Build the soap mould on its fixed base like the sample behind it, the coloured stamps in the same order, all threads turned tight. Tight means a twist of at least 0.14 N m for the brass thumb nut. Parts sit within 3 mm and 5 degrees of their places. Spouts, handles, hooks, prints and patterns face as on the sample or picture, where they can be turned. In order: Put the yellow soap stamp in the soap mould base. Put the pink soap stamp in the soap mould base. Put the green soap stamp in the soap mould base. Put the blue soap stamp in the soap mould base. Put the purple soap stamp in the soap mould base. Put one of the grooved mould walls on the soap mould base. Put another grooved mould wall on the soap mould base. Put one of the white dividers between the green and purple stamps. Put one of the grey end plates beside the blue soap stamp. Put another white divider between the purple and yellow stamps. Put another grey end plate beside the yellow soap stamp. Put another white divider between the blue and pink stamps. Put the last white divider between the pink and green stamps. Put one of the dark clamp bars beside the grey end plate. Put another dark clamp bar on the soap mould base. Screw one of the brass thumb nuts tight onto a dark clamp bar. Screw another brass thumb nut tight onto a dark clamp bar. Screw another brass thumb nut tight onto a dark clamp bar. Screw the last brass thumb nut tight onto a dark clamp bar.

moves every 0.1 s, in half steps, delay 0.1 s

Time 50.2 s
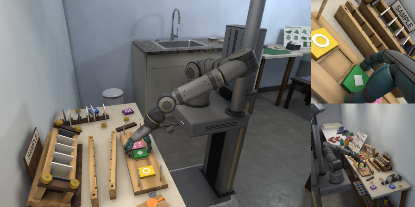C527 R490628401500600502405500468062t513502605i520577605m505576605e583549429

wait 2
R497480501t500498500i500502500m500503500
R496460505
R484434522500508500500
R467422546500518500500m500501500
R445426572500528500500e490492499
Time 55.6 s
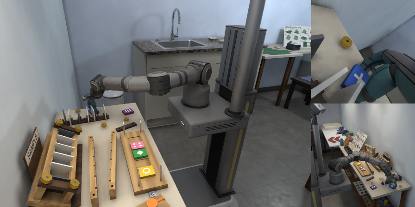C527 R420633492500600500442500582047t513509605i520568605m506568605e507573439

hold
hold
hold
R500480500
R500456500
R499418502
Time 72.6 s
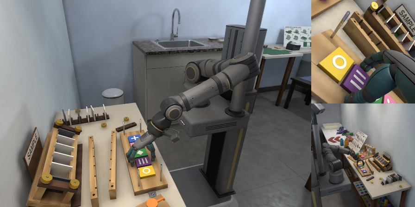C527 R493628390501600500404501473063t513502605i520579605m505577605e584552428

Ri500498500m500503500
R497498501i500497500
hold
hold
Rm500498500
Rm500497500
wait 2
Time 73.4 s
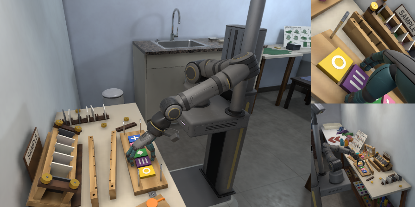C527 R493628390501600500404501473061t513502605i520576605m505577605e584552428

R499480502t500502500i500498500m500497500
R492462499t500508500i500492500m500492500
R461448497499498504500t500511500i500489500m500488500
R424446494497498508500t500511500i500489500m500488500e455494482
R391454491496498511500t500501500i500499500m500499500
R376466490496498511500t500506499i500497499m500497499
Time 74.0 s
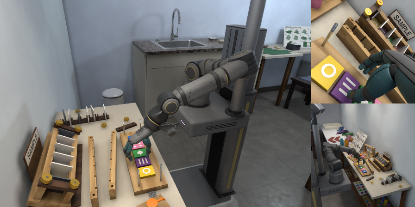C527 R486620389499600499404499472039t513513605i520565606m505564605e578550426

R369476488495498513500t500502500i500497500m500498500
R366484489495496513500t500504500
R368494490497496514500t500503500i500498500e397522479
R376504490495496513500t501510498i500495499m500495499e402532483
R412522492497498509500t500502500i500498500m500499500e428534487
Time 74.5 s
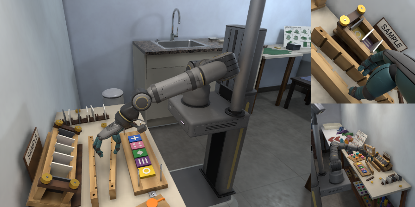C527 R459616386490599497405490470033t513516604i520562605m505562605e557553421

R448532497t500499500i500500501
R479528499i500502501
Ri500501500m500501500
hold
hold
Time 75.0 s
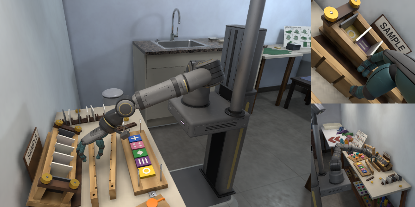C527 R450621385487599496406486470032t513517604i520562606m505562605e551556420

hold
R500518500t500505500i500495500m500495500
R500536500
R500544500i500495500
R499536502499500502500t500504500i500495500m500495500
R499522502t500503500i500495500m500495500
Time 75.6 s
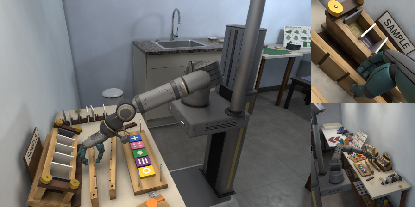C527 R450626385487599496406486470023t513522604i520557605m505557605e550558420

Rt500503500i500495500m500495500
Rt500503500i500494500m500495500
Rt500499500i500498500m500499500
Rt500509497i499495498m500496498
Rt502520493i498491496m500492496
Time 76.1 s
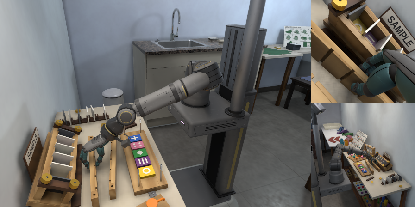C527 R450628385486599495406485470016t513523604i520551606m505552605e550558420

Rt503527489i498488495m499489494
Rt503525490
Rt503525490i498487495m499489495
hold
Rt504524490
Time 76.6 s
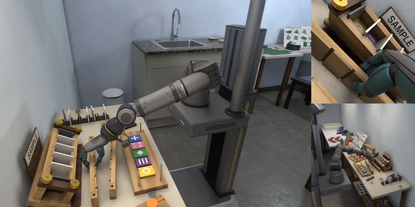C527 R450628385486599495406485470013t513525604i520551605m505551605e550558420

hold
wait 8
R499480502
R503460503
R516428508e530470506
R531406515e547460510
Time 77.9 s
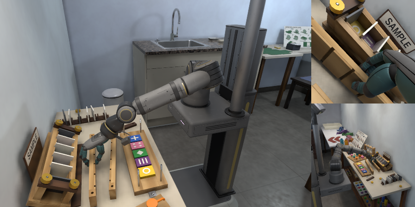C527 R450623385486599495406485469013t514525604i520551605m505551604e552556420

R553396525501500498500e567446519
R571400533
R590412540
R600428546501502496500
R606452548e604464547
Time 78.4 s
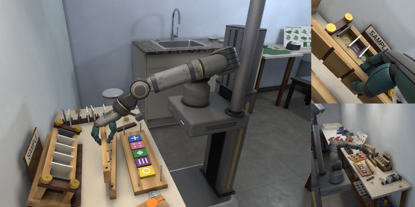C527 R465603391487599495406486470013t514525604i520551605m505551604e568544426

R604476547e600480546
R580502537
R553520525
R524522515
hold
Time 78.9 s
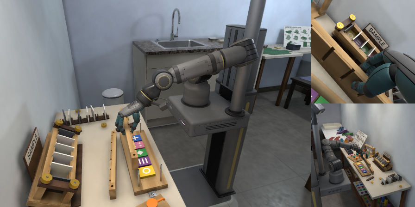C527 R481603398488599496405487470013t514525604i520551605m505551604e583541433

R501504504501500498500
hold
hold
R497500501501496498500
R497502501501494496500
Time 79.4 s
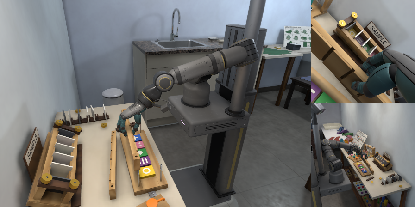C527 R481604398488599496406488470013t514525604i520551605m505551604e583540434

R496504501501494496500
R497508501501496496500
R497510501
R499512502
R499514502
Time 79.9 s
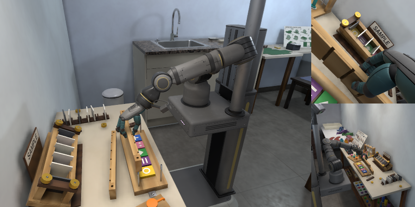C527 R481606398491600497406490467013t514525604i520551605m505551604e581539433

R499514502
hold
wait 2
R497500501
hold
hold
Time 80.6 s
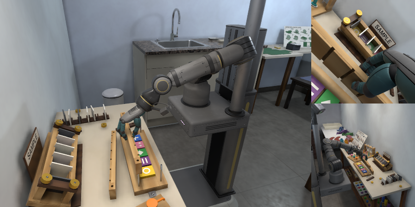C527 R481608398491600497406490467013t514525604i520551605m505551604e580539433

R499514502
R499532502
R499550502e484506490
R497560501e479506488
R497560501e477508486
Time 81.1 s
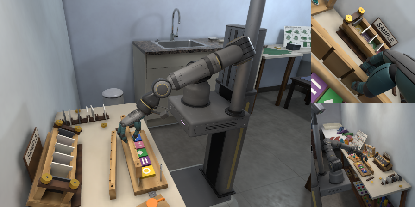C527 R481613398491600497406490467013t514525604i520551605m505551604e578539432

R497554501e479506488
R497542501e484506490
R499530502e488506492
Re493504495
hold
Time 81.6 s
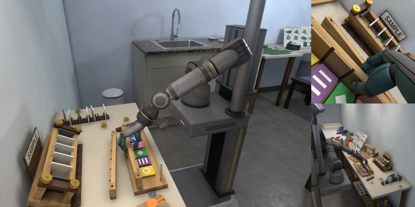C527 R481623398491600497406490467013t514525604i520551605m505551604e574541430

R499502502
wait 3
R497500501t502513496i499493498m500495498
Rt499500500i500499500m500499500
Rt500499500i500501500m500501500
Rt500499500i500502500m500502500
Rt500499500i500503500m500503500
Rt500498500i500503500m500503500
Rt500495500i500506500m500506500
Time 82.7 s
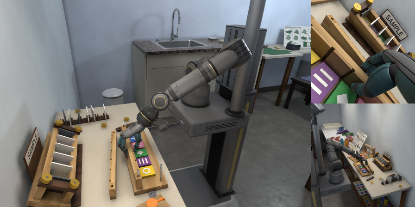C527 R481624398491600497406490467019t514522604i520554605m505553605e574541430

Rt499496500
Rt499498500
R499490502t499497500i500504500m501505500
R499476502
R497452501
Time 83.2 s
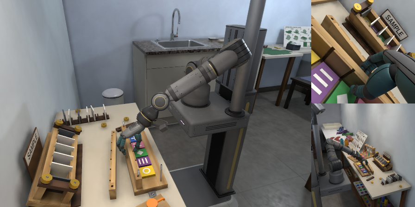C527 R481623398491600497406490467030t513518604i520560605m505560605e575540430

R492428499498502499500
R473426493499508496500
R442450484501518490500
R421490478505526485500e445568445
R418532480505526485500e430578441
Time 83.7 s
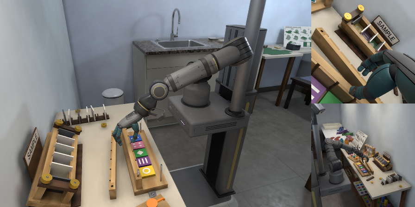C527 R476611396494600497404493472033t513516604i520562605m506562605e573543428

R439554487504520489500e437564457
R466556494502512494500
R485542499
hold
hold
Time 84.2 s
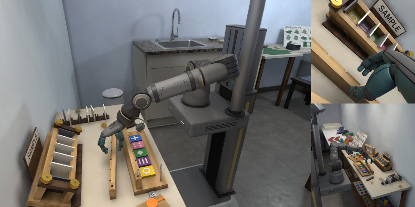C527 R466620394500600500401500483033t513516604i520562605m506562605e564552422

hold
hold
R500518500t500503500i500497500m500498500
R500536500498500499500t500505500i500495500m500496500
R500544500i500495500
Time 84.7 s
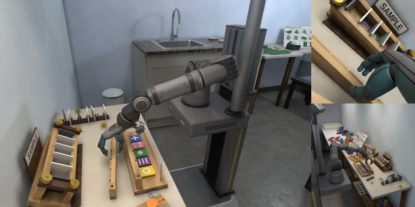C527 R466623394500600500401500483029t513518604i520560605m506561605e564553421

R499536502t500504500i500495500m500496500
R499520502t500504500i500495500m500496500
R499510502i500495500m500496500
Rt500503500i500494500m500496500
Rt500503501i499500500m500496501
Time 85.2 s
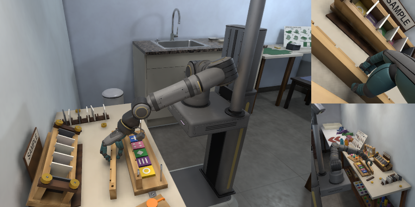C527 R466628394500600500401500483018t513523604i520553606m506555605e563554421

Rt500499500m500496500
Rm500495500
Rt500506498i500496499m500498499
Rt501518495i499490497m499494497
Rt503527490i498486495m499491495e492486504
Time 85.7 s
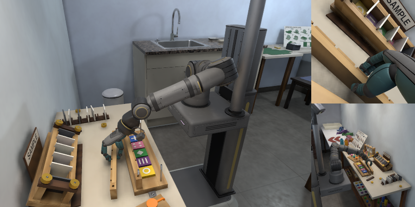C527 R466628394500600500401500483015t513524604i520552605m506552605e563554421

Rt503528489i498486495m499488494e481460512
Re465438522
Rt503526489e459434526
Re458438528
Re460448528
